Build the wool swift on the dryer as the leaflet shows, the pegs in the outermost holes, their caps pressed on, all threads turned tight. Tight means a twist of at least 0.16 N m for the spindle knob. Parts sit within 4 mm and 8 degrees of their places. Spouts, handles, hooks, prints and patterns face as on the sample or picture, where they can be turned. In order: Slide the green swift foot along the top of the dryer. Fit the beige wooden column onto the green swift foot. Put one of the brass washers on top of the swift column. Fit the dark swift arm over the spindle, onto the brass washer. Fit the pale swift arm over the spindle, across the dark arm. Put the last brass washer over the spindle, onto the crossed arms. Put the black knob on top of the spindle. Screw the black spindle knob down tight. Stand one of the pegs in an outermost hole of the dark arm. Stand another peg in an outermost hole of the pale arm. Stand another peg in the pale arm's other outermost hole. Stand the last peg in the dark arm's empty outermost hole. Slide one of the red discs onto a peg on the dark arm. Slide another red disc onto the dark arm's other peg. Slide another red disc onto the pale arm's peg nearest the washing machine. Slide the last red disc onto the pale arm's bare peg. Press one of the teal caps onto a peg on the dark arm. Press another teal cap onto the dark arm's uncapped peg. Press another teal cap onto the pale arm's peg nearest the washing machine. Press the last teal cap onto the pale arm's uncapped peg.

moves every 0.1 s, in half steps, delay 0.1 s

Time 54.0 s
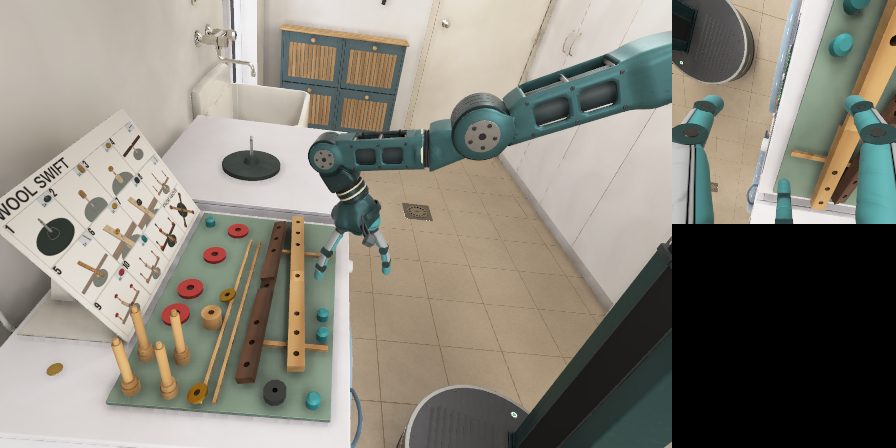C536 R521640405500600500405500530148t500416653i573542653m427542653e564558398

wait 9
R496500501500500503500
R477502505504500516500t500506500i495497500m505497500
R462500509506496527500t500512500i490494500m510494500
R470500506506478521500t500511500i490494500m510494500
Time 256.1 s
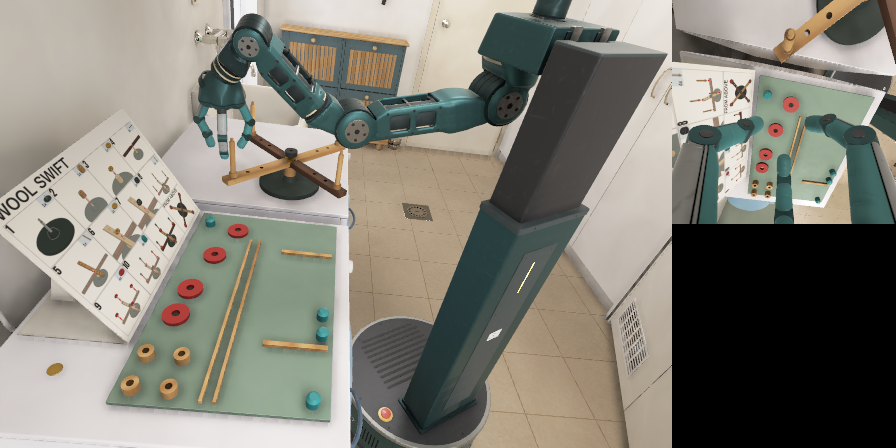C536 R449601445500600500594500465055t500464652i532518652m469518652e517583451

hold
hold
hold
hold
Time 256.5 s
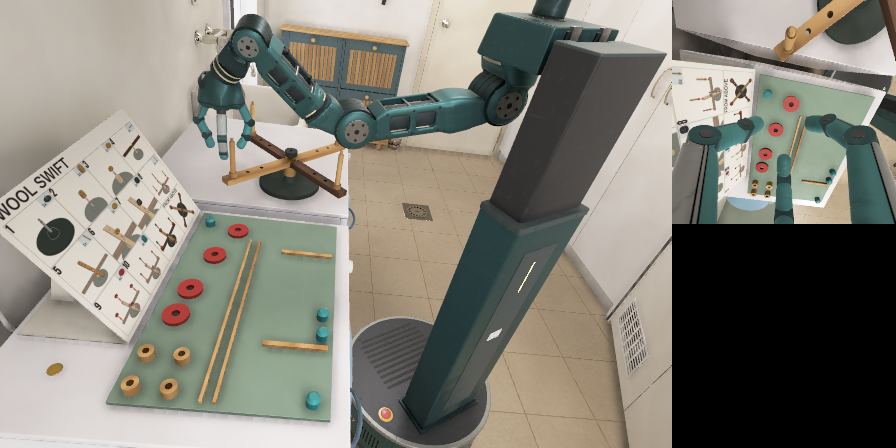C536 R449601445500600500594500465055t500464652i532518652m469518652e517583450

hold
R502532496 B500500500
R506566489
R510598485
R513608482
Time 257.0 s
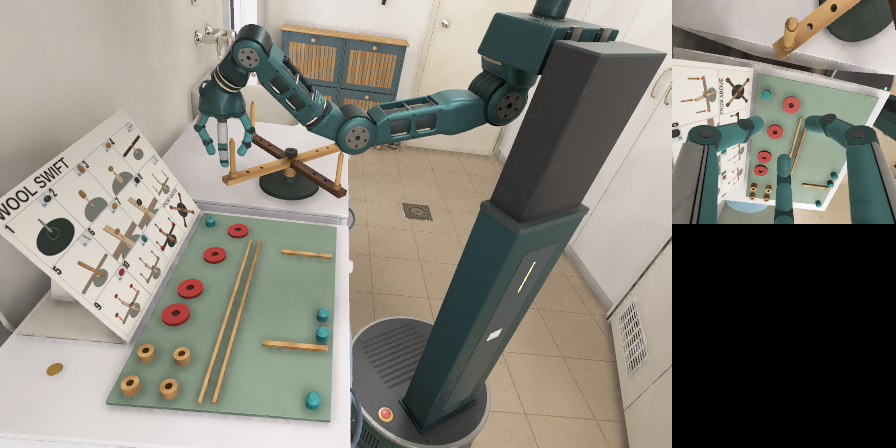C536 R449608444501600500594499465055t500464652i532518652m469518652e518588450

R520616484
R525610485
R526594490
R523572492
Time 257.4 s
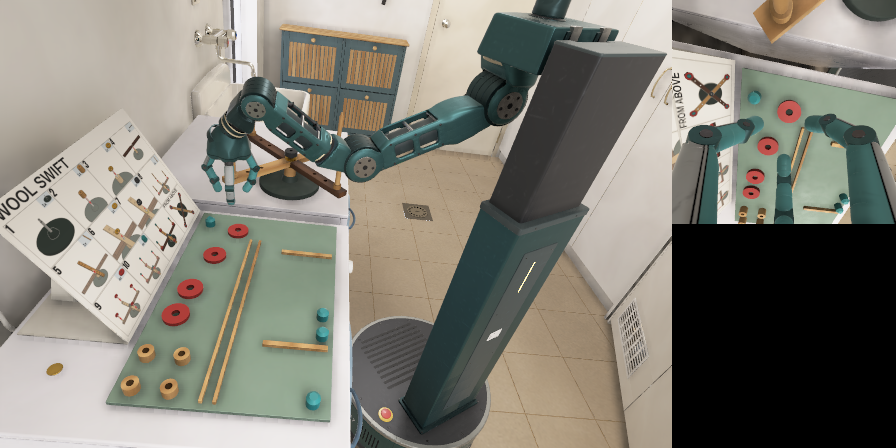C536 R453630441500600500594500465055t500464652i532518652m469518652e525604449

R513540496
hold
R500500500
hold
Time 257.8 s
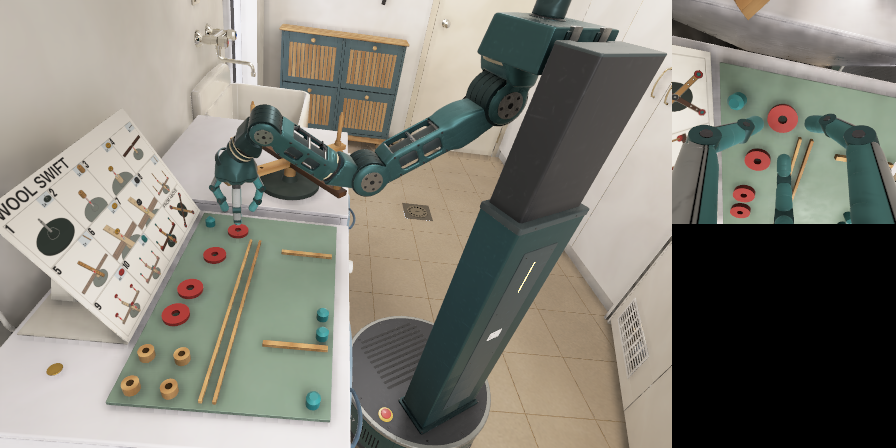C536 R456640440500600500594500465055t500464652i532518652m469518652e529612449

R500504500
R500528497
R499554496
R500558497
R500544500t500502500i498499500m502499500
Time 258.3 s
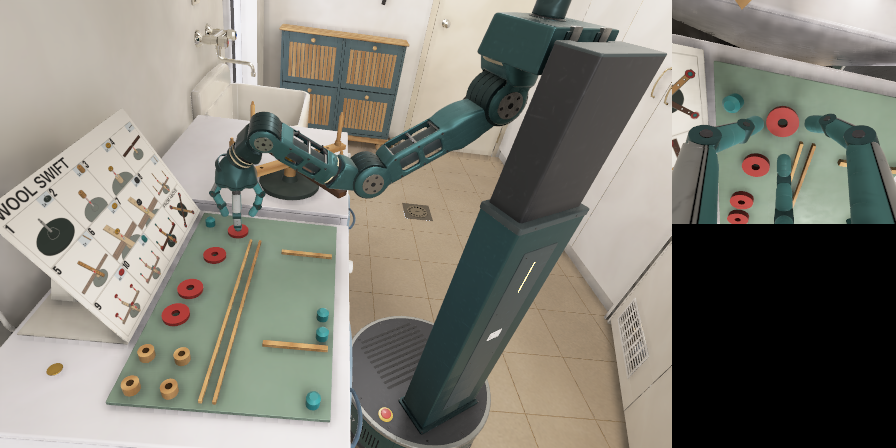C536 R456645439500600500594500465055t500464652i532518652m469518652e530613450

R500524500t500508500i493496500m507496500
R501512501t500511500i490494500m510494500
Rt500511500i490494500m510494500
R500500500t500503500i490494500m501500500
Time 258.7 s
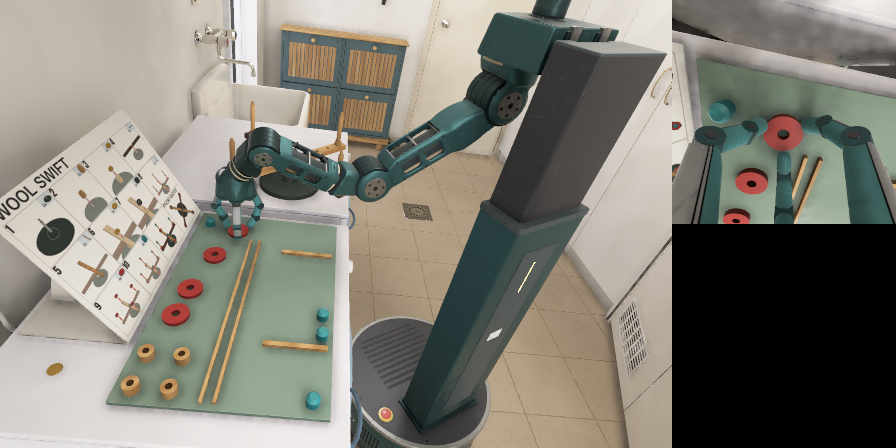C536 R456652439501600500594499465043t500471652i526515652m474515652e532616450

Rt500502499i498499499m504498499
Rt500504498i494497497m507496497
Rt500508498i492495496m510494497
Rt500508498i491495497m510494497
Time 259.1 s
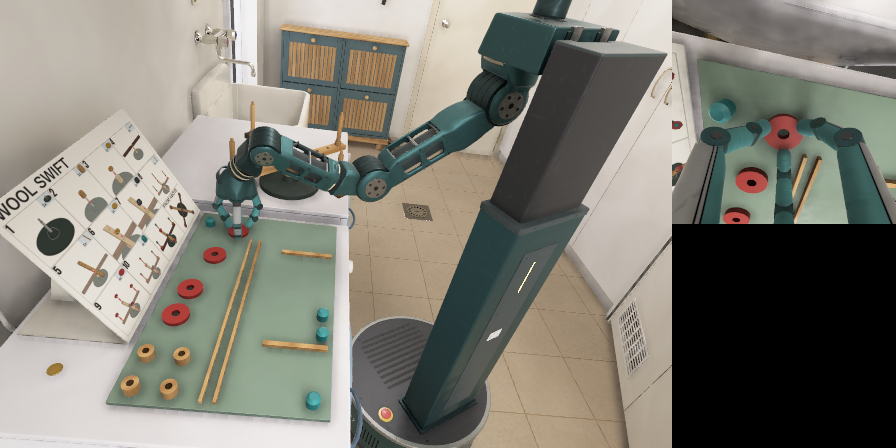C536 R456651439500600500594500465036t500474652i522513652m477513652e532616450

Rt500506498i490494496m510494496
Rt500507497i489494495m511494495
Rt500508497i488493495m511493495
Rt500509496i487492494m513493494
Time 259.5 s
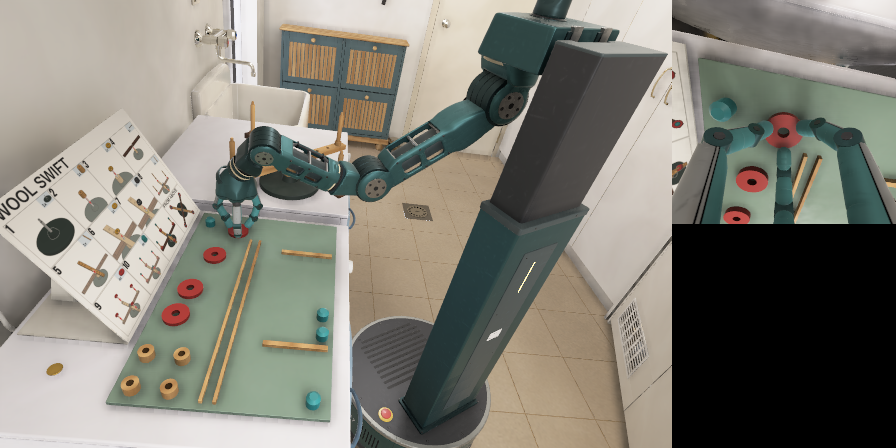C536 R456651439500600500594500465032t500476652i522513652m479512652e532615450

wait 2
R499488501
R497466503
R486432511500502500500t500508497i488493495m511494495
R475410523500504500500t500506498i490494496m509495496
R469396532500504500500
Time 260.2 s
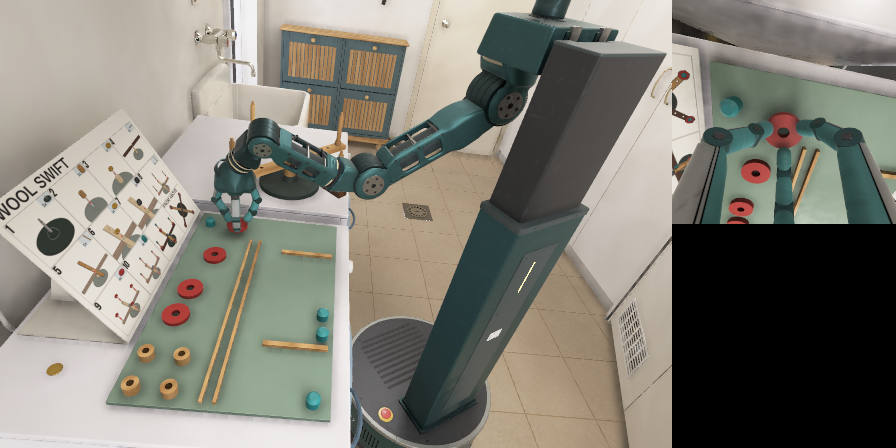C536 R454645440501600500594499465032t500476652i522513652m479512652e530612450

R471396533500504500500
R475396535500504500500
R479394536500504500500
R483396540500504500500
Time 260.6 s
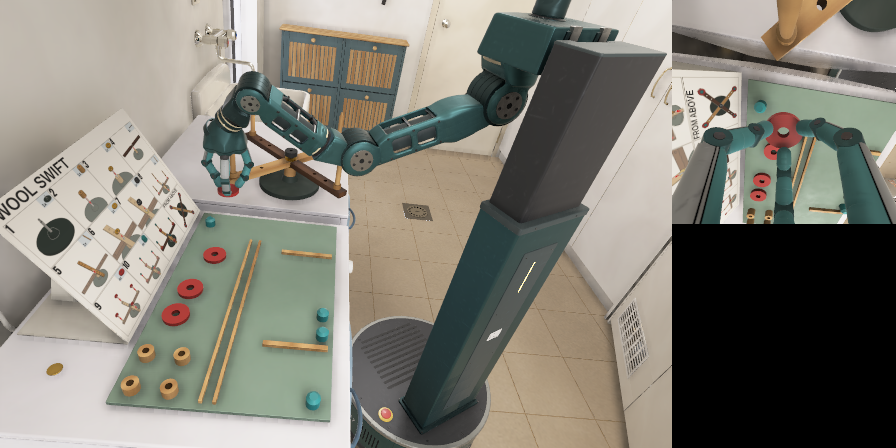C536 R449624446500600500592500462032t500476652i522513652m479512652e521598452

R486398546500504500500
R485410560500506500500
R482426574500506503500
R477452593501508501500
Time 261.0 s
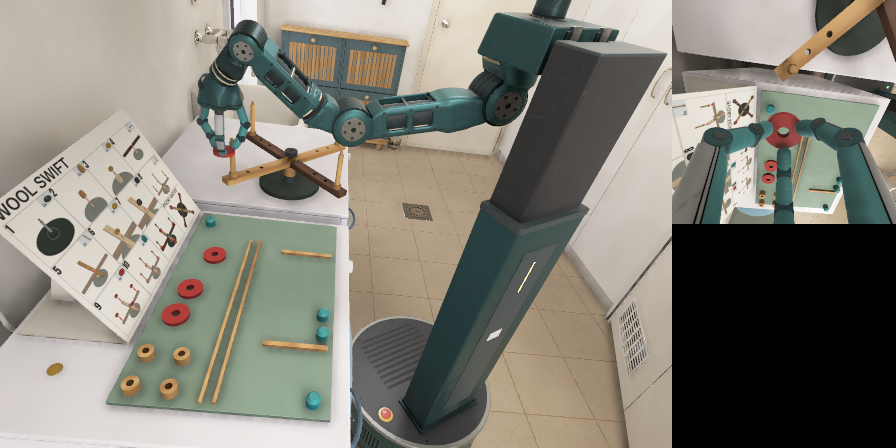C536 R445603456500600500591499459032t500476652i522513652m479512652e515582457

R477474604501510501500
R478488611501510501500
R481496611500510503500
R487498611500510503500
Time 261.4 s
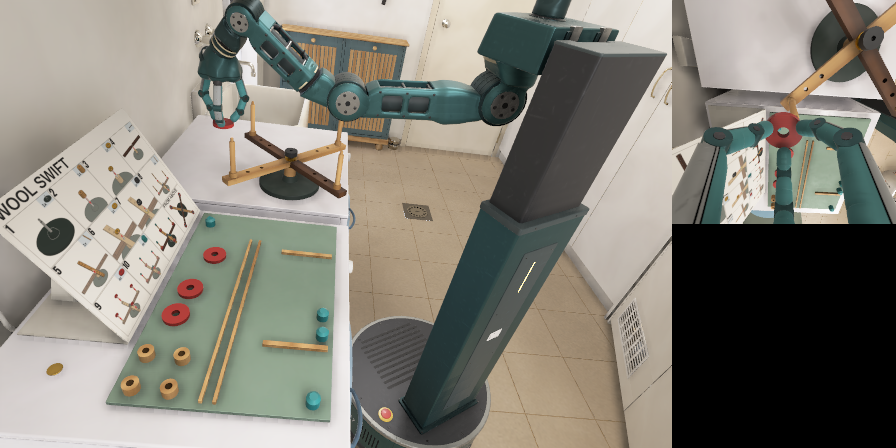C536 R441596476500600500588501453032t500476652i522513652m479512652e513573468

R492500612500512503500
R498500612500512503500
R502502613500512503500
R509502612500512503500
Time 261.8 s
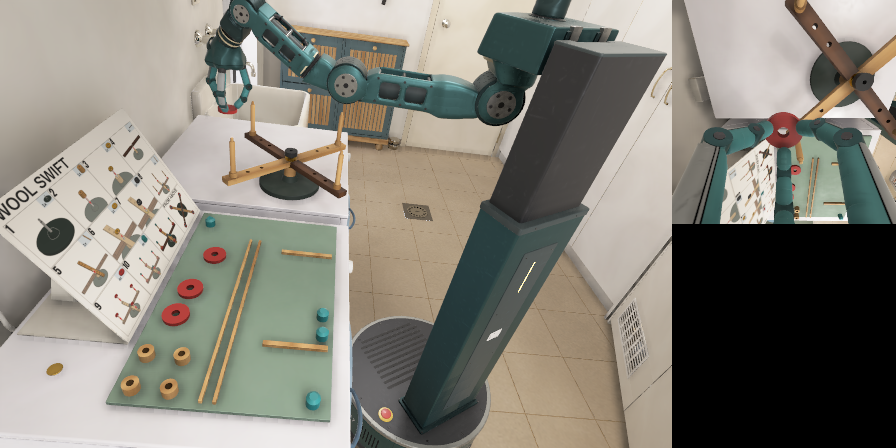C536 R439596499498600500584501446032t500476652i522513652m479512652e514568481

R513506611500512503500
R519510608503510503500
R523512607503510503500
R524514587501508501500
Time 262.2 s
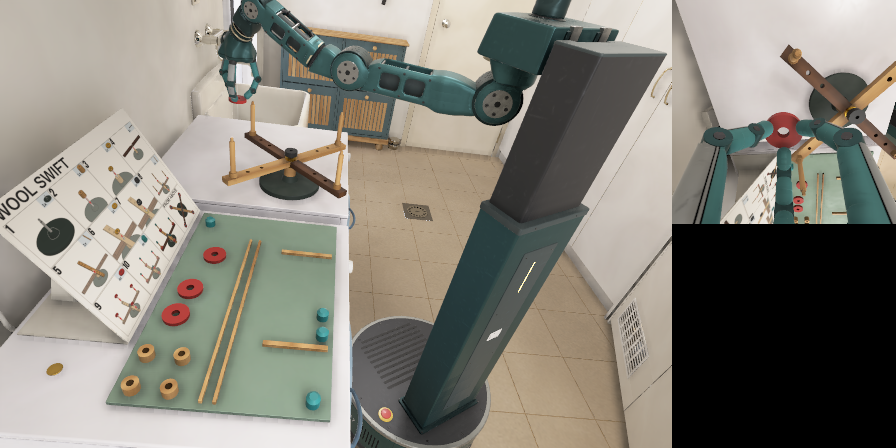C536 R441597522497600500580503440032t500476652i522513652m479512652e516565493

R521510566501508501500
R512506536
hold
hold
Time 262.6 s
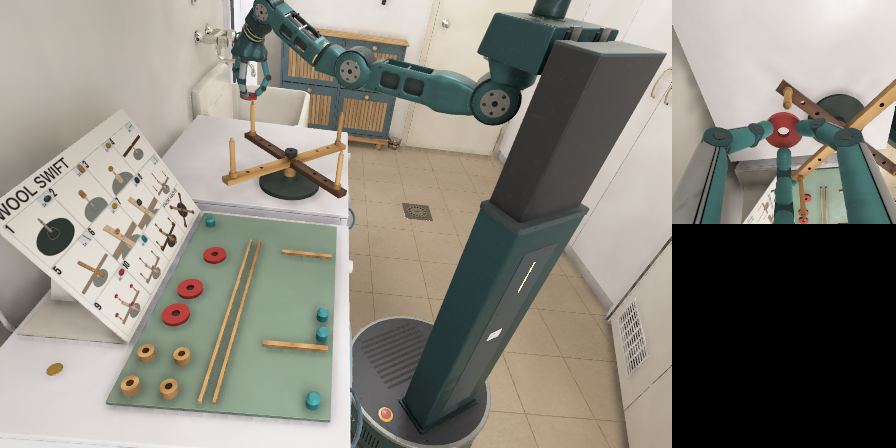C536 R446600536496600501576504436032t500476652i522513652m479512652e519566501

R499498499500500500500
R500500500
R503500503
R507500516
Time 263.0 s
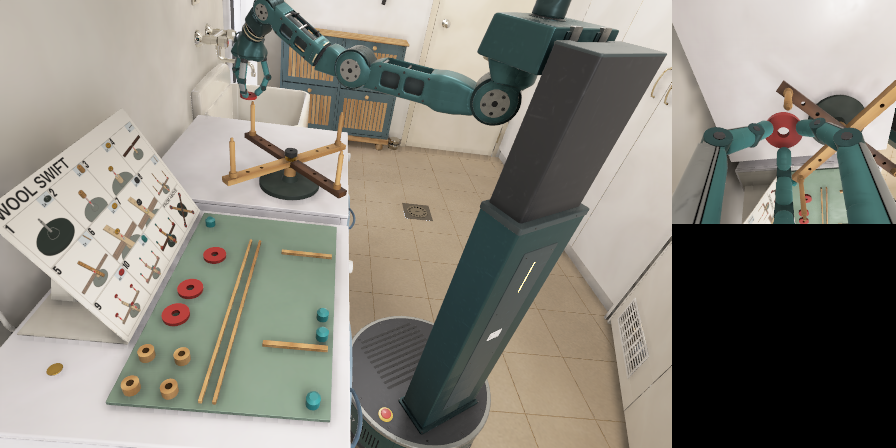C536 R445599536496600501576504436032t500476652i522513652m479512652e519566501

R509500527
R510506529499500501500
R509512522
R505518511
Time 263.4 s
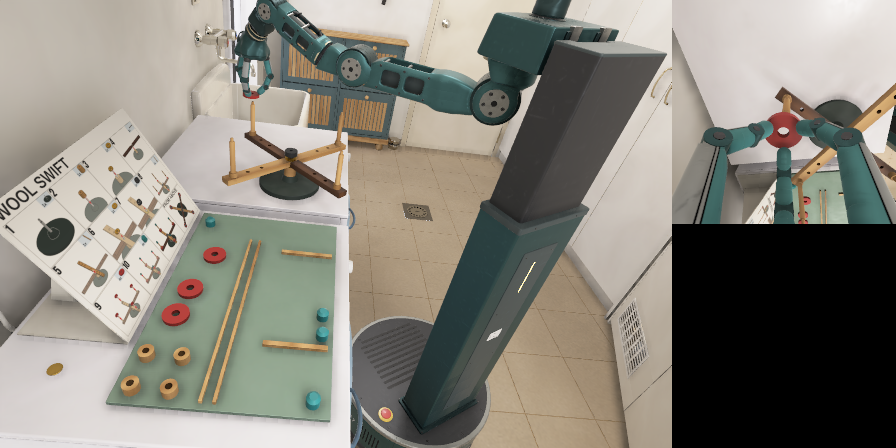C536 R447600540495600501576504436032t500476652i522513652m479512652e520566503

R501518501
R500524497
R500526497
R500532500
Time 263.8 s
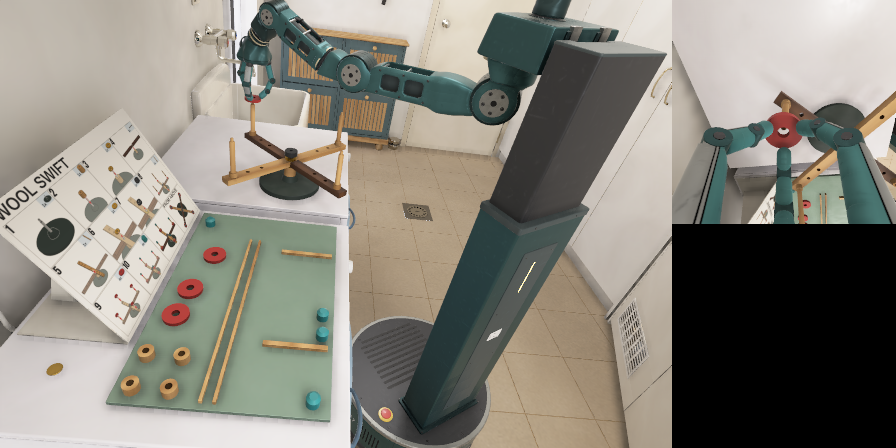C536 R448604542495600501576504436032t500476652i522513652m479512652e520570504

R501534501
R501522501
hold
hold
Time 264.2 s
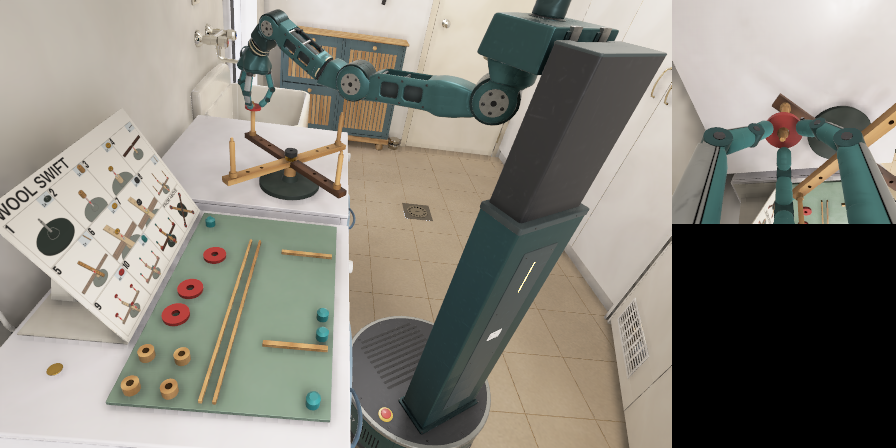C536 R448610542495600501576504436032t500476652i522513652m479512652e521575504

R501500499
hold
hold
R500526500
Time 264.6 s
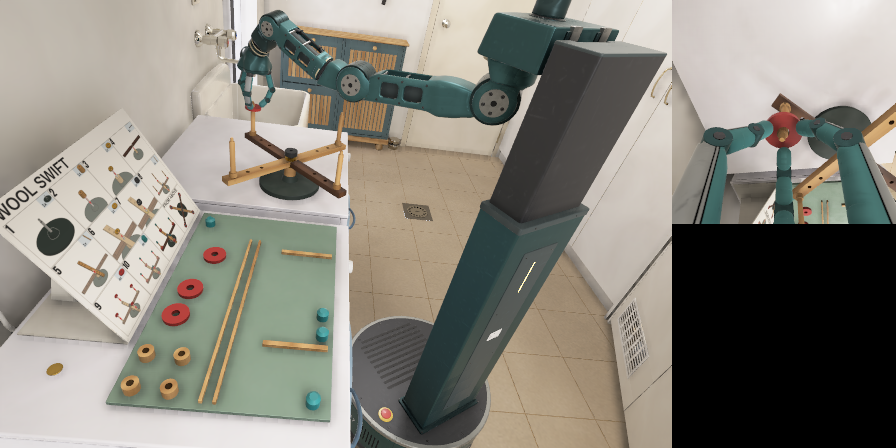C536 R448610542495600501576504436032t500476652i522513652m479512652e521575504

R500554500
R501576499
R500578500
R501564499
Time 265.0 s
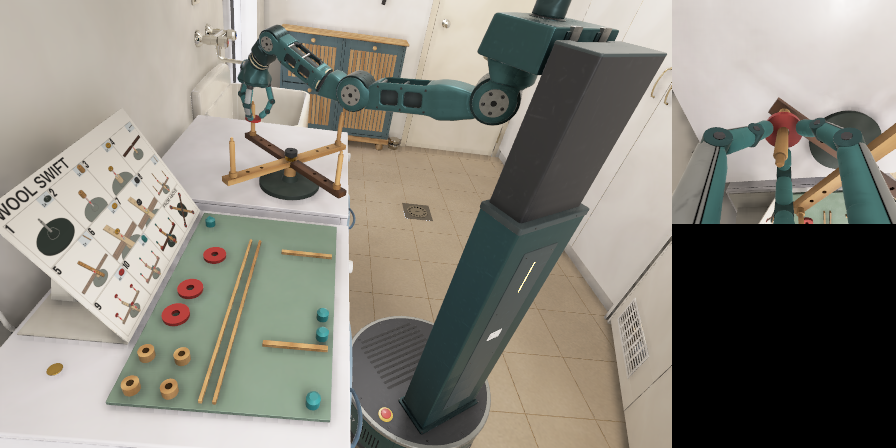C536 R448621542495600501576504436032t500476652i522513652m479512652e522581504

R501542499i491495496
R500520500t500502499i495497498m504498498
Rt500493500i504502499m495503500
Rt500488500i510506500m490506500
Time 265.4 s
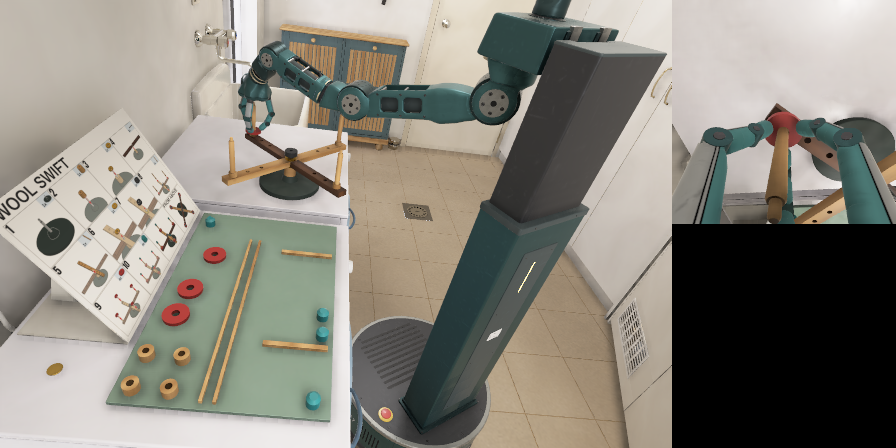C536 R448629541495600501576504436032t500476652i522513652m479512652e523587503

R500500500t500488501i511507501m488507501
Rm492505501
Ri503502500
Rt500499500
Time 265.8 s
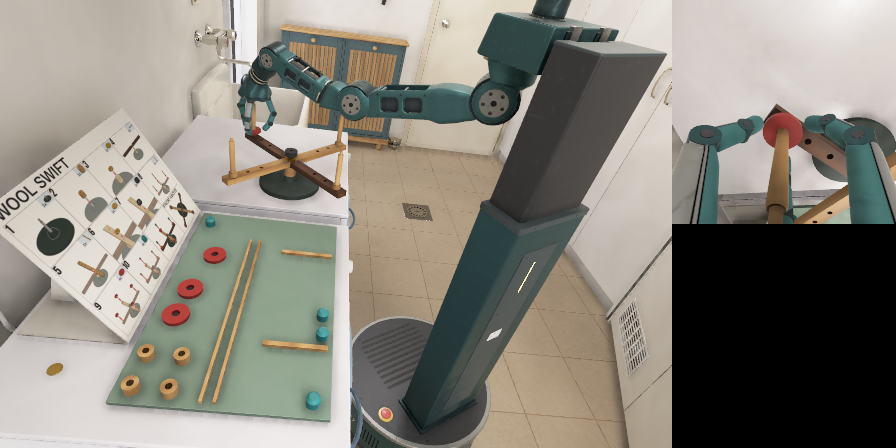C536 R448629541495600501576504436057t500463653i532519653m468519653e523587503

hold
R501494501
R500468500
R500436500t500501500m501499500
R499406499i499500500
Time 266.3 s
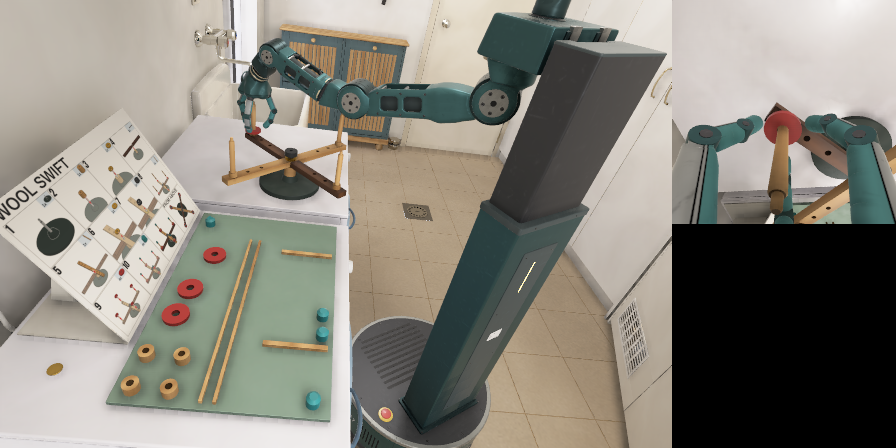C536 R448625542495600501576504436058t500463653i532519652m468519653e523586503

R497396491
R484412463500494500500
R470440427500490497500
R462466401500486497500
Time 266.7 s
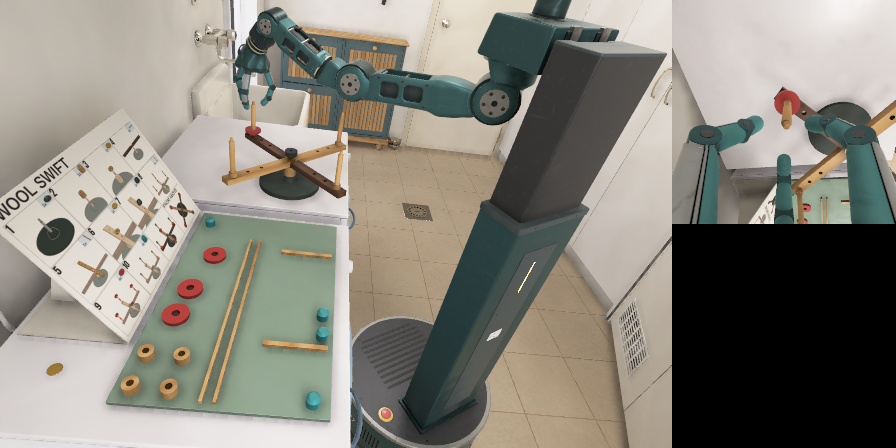C536 R446607537495600501578504438056t500464653i532518652m469518653e520574503

R462478393499486499500
R467492389499486499500
R470494389499486499500
R475496389499486499500
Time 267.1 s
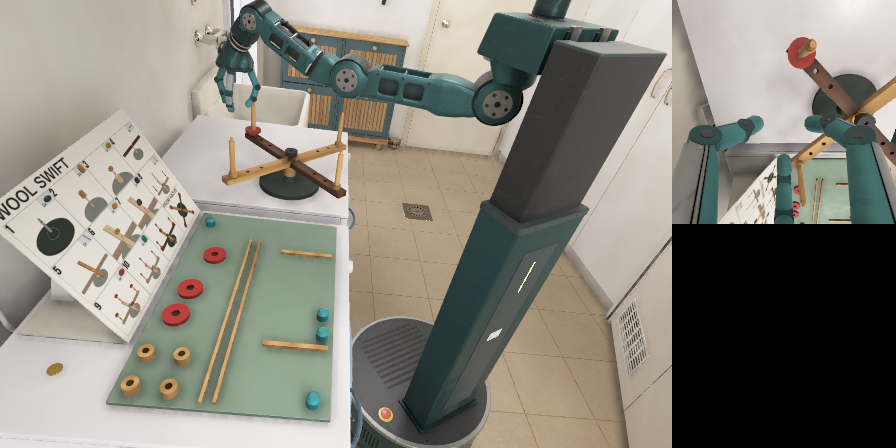C536 R438603515497600500584503446056t500464653i532518652m469518653e516569492

R480498388499484499500
R485502385499484499500
R488502385500484500500
R492500384500486500500
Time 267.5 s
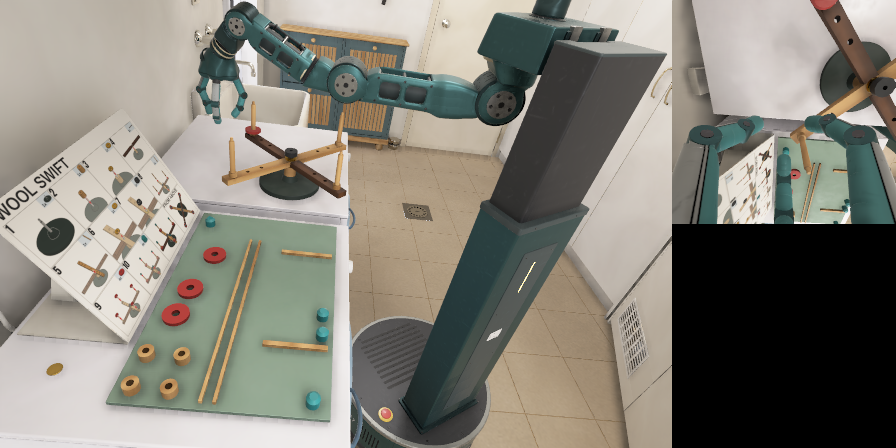C536 R434603492497600499589502455056t500464653i532518652m469518653e513568479

R495500384499486499500
R501500384500486497500
R505500386501484499500
R509500384500484500500
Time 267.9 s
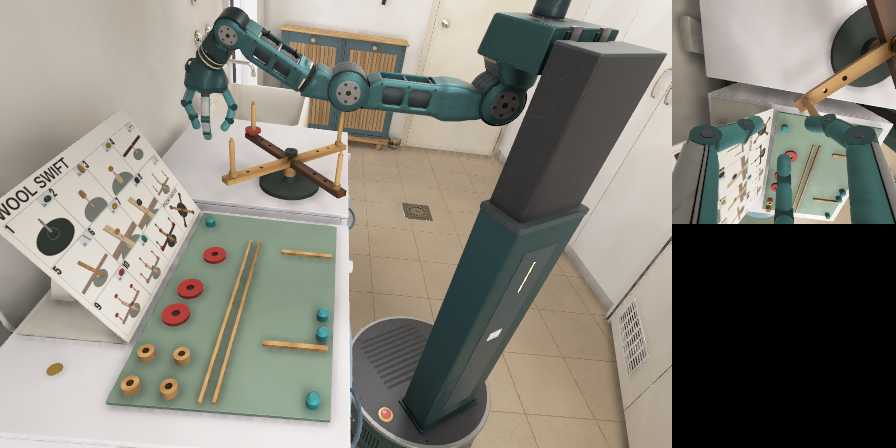C536 R434603468499600499593501464056t500464653i532518652m469518653e513568466

R514506386499484499500
R516518389499486499500
R516532394499486499500
R517554404500488500500
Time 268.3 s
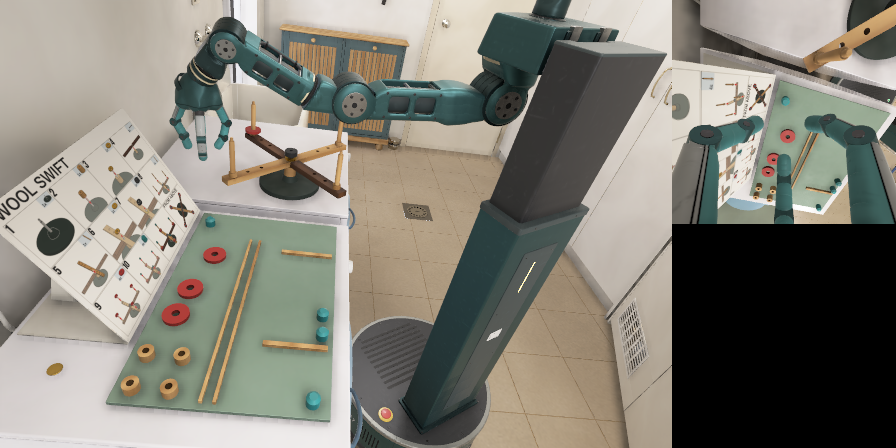C536 R436605444499600499597501475056t500464653i532518652m469518653e514570454

R517570416500490500500
R519588427501490499500
R521592434500490500500
R526596440500490500500
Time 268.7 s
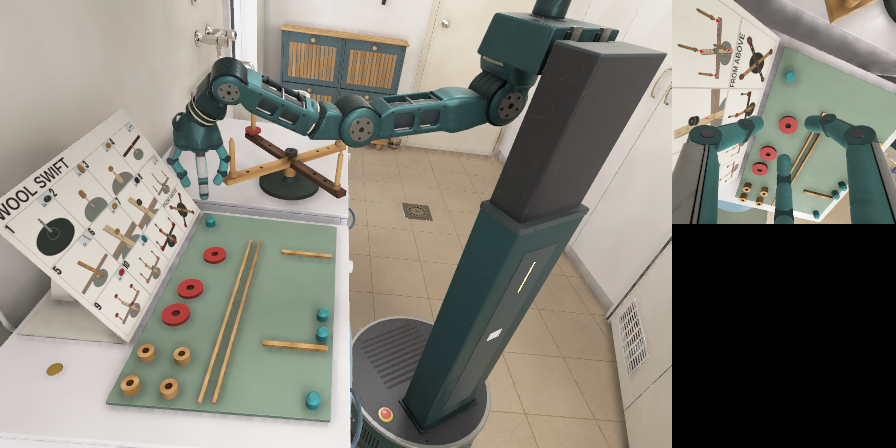C536 R440620427500600500598500482056t500464653i532518652m469518653e517579444

R529592443499492499500
R526578451499494499500
R521558464500494500500
R512532481
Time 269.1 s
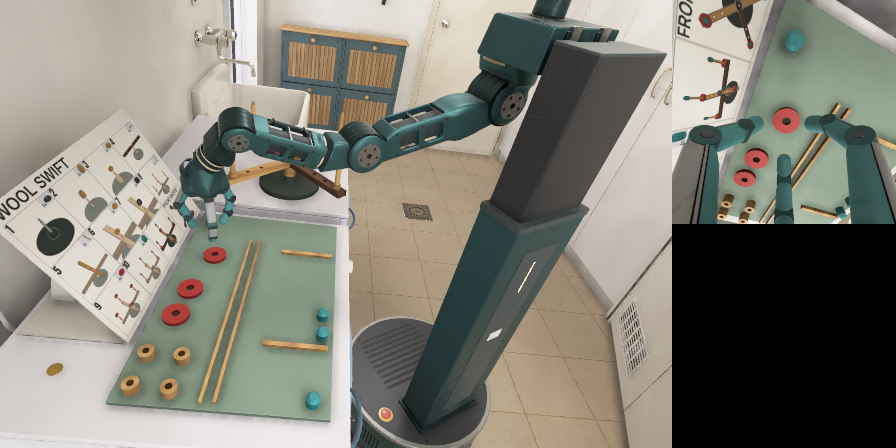C536 R445638416501600499599499488056t500464653i532518652m469518653e522591439

hold
hold
R501500501
hold
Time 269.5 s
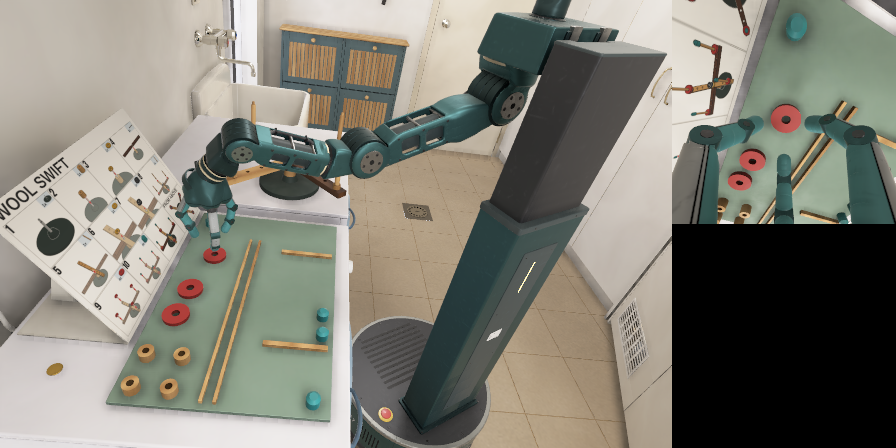C536 R446640415500600500599500489056t500464653i532518652m469518653e524594438

hold
R503528500
R506554500
R507560502
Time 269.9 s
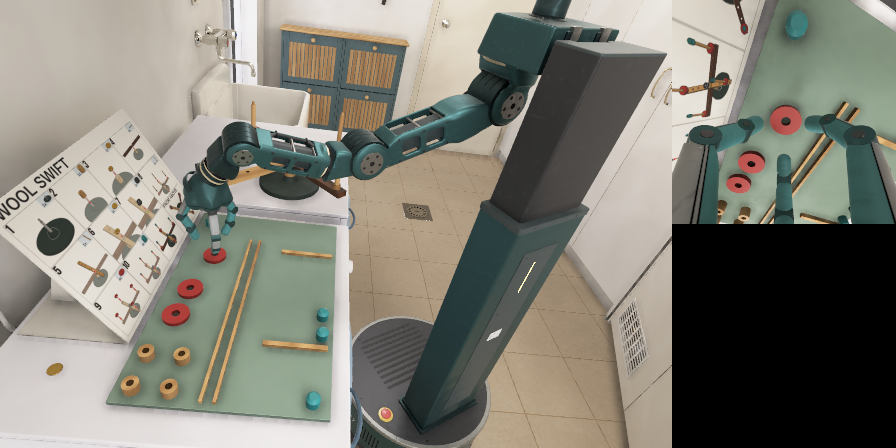C536 R447644415500600500599500489056t500464653i532518652m469518653e524594438

R503542500t500503500i498499500m503498500
R501524499t500509500i493496500m508496500
R501510499t500512500i490494500m511494500
R500502500t500512500i490494500m511494500
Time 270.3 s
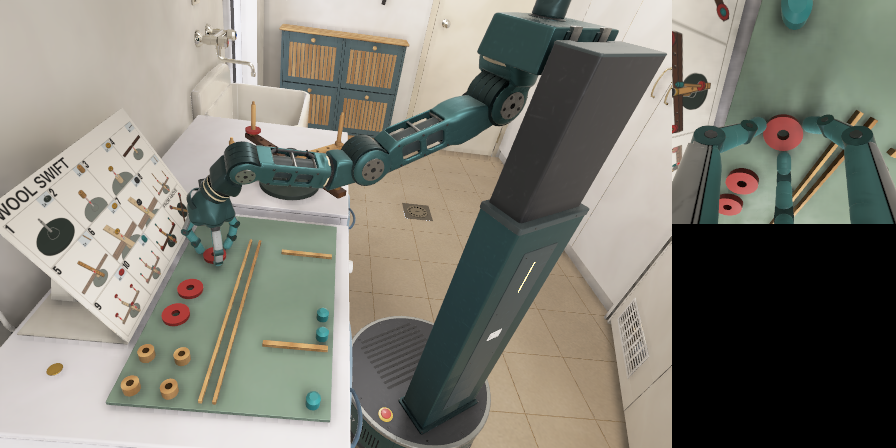C536 R447652415500600500599500489046t500470653i528516652m473516653e525598438

Rt500501499i496497500m503499499
Rt500504498i495497498m506497497
Rt500504497i493496496m507496496
Rt500507498i493496497m508495497
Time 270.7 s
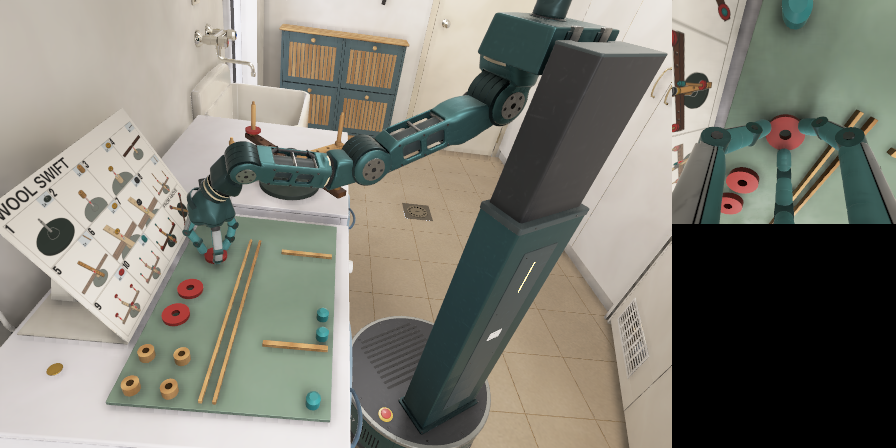C536 R447651415500600500599500489036t500474652i524514653m477513652e525598438

Ri494496498
Rt500504499i493496497m509495497
Rt500505499i492495497
Rt500505498i490494496m511494496
Rt500506498i489494496m512493495
Rt500507497i488493495m513492494
hold
R500502500
R500490500
R501470501
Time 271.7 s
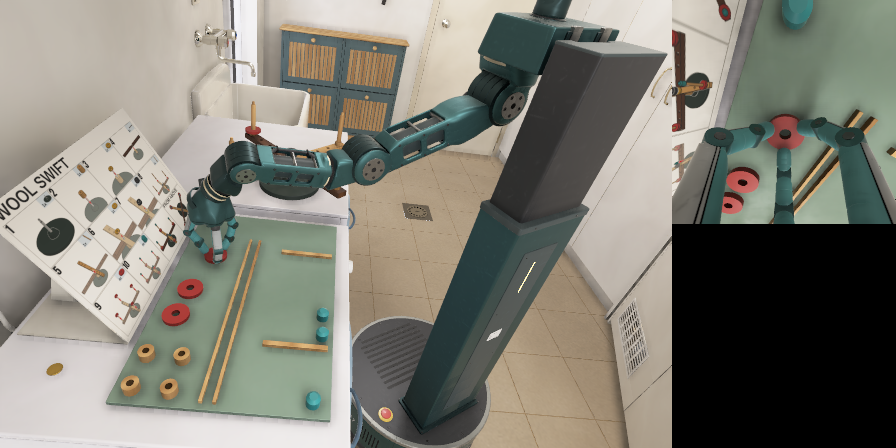C536 R447651415500600500599500489033t500478651i523513652m478513652e525598438

R503438509501502501500t500504498i492495497m510494496
R509416516
R518404522503504500500
R526404525503504500500t500506498i490494496m511494495
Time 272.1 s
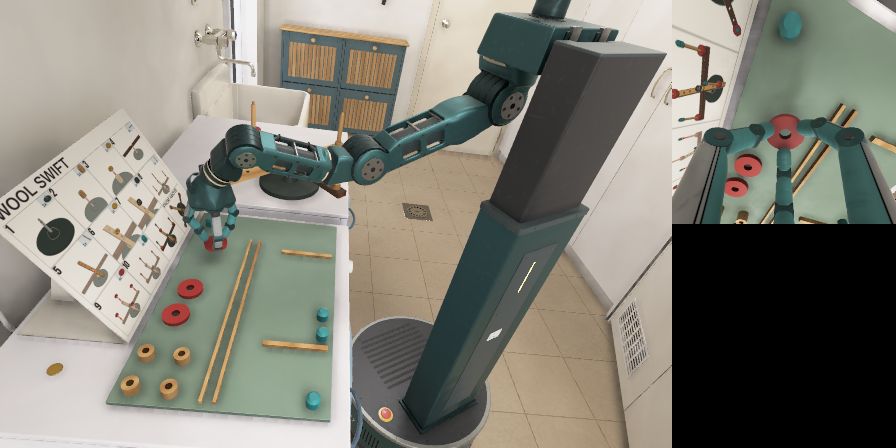C536 R448641416499600500599501488033t500478651i523513652m478513652e525598439

R535406525i489493495m512493494
R540412525501502499500t500508497i487493494m514492494
R539428521500502497500
R532448517
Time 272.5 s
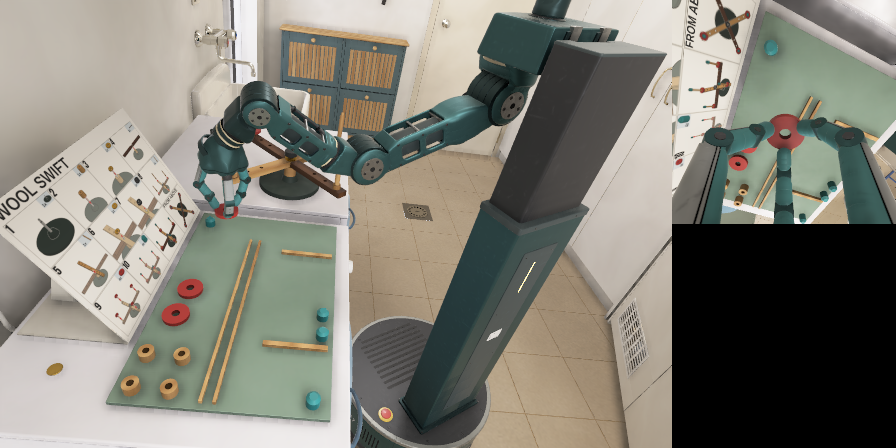C536 R454622421499600501599501486032t500478651i523513652m478513652e525598439

R520474509
R507490504500502500500t500506498i489494496m512493495
Rt500504498i492495497m510494496
hold
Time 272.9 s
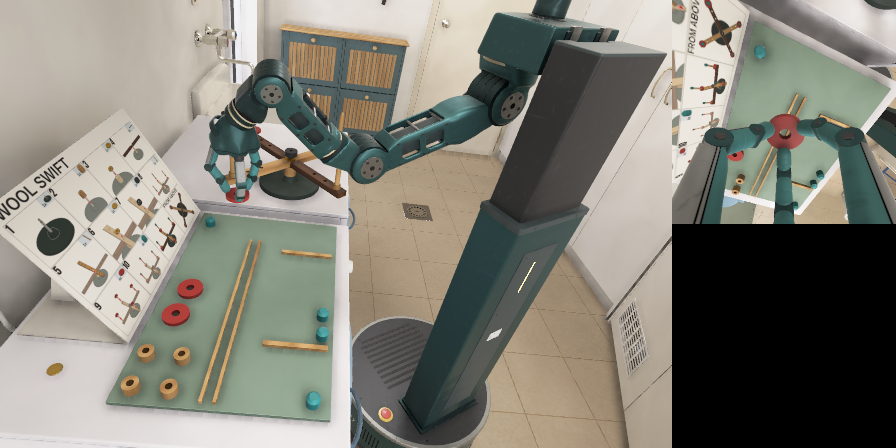C536 R459615423499600501599501485032t500478651i523513652m478513652e525598439

hold
B496500495
B490500486
B482500475
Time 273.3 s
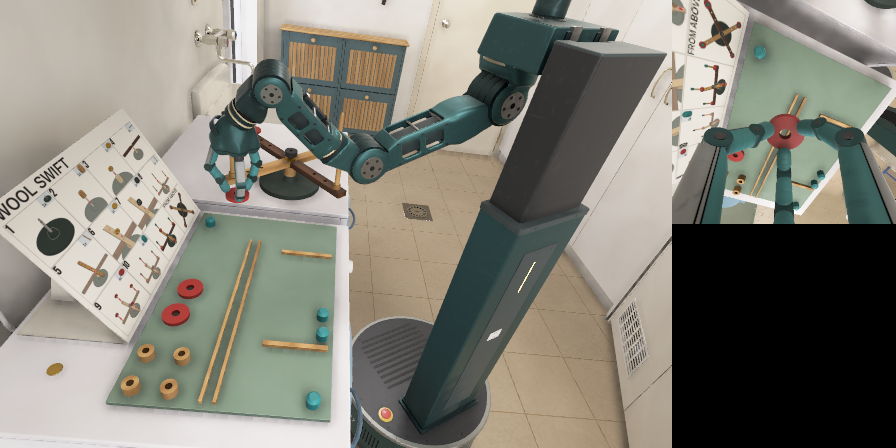C536 R459615424499600501599501484032t500478651i523513652m478513652e525598439

B474501465
R501500499 B467501455
B461502446
B455502440
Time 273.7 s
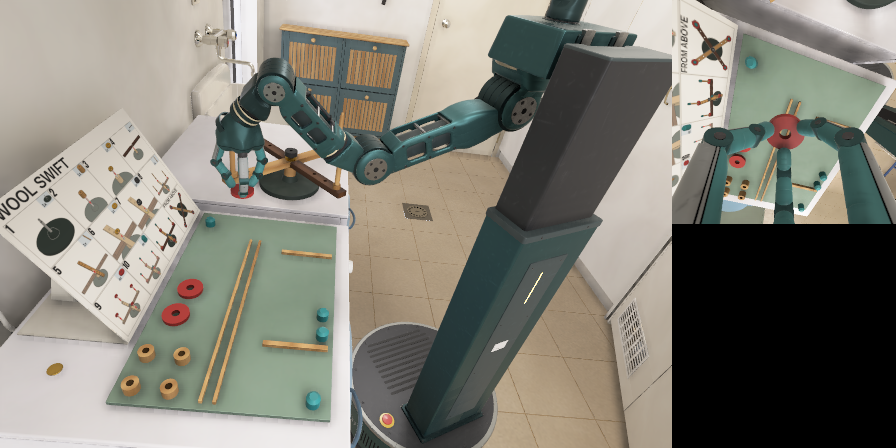C536 R461615429500600501597501475032t500478651i523513652m478513652e528598438

R501500501 B450503432
B446504427
B442504421
B439505419
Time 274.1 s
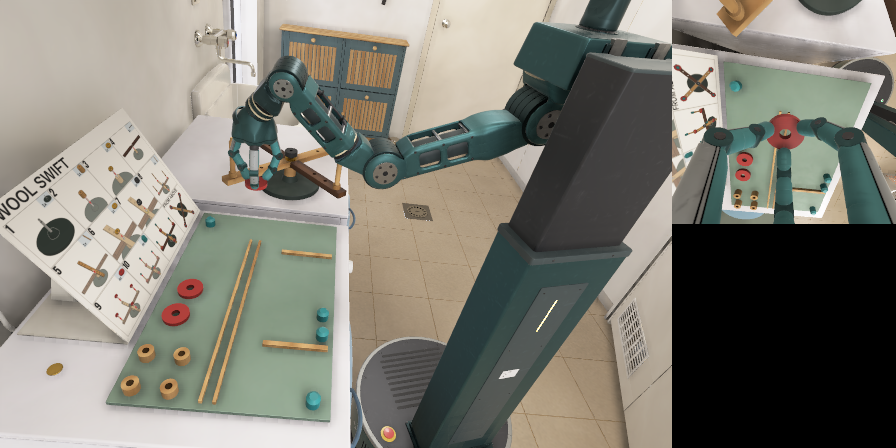C536 R467615439500600501590501457032t500478651i523513652m478513652e535598436

R499500499 B437505416
B437505415
B437505417
B439505417
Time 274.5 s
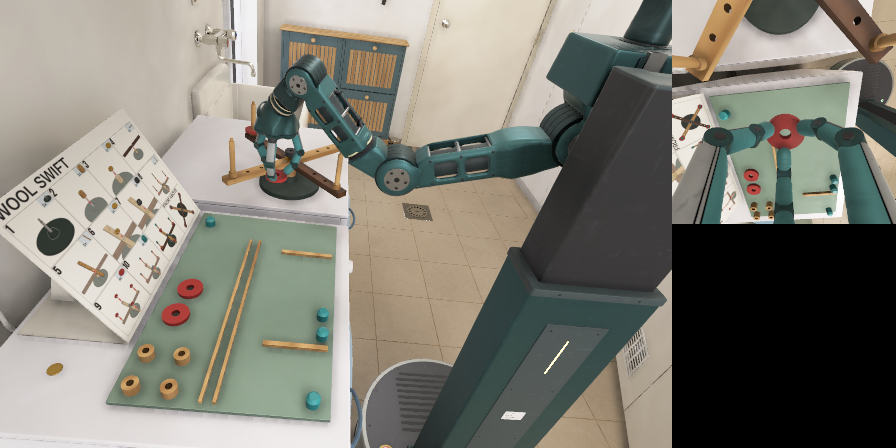C536 R478615449500600501578501437032t500478651i523513652m478513652e543598430

B441505420
B443505425
B447504430
B452503438
